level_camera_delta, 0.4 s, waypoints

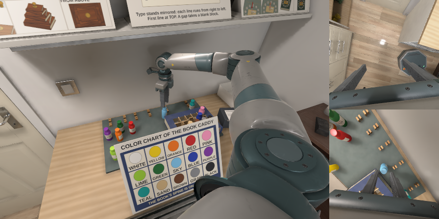R 1 561 683, 0 100 0, 42 0 91, 40. L -655 364 -200, 0 100 0, 71 0 71, 128. Base. Head -45 42. Camera 696, 0 67 74, 100 0 0

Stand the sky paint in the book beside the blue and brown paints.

R498542500500500500500 L500500500500500500500 B500500500 E500500
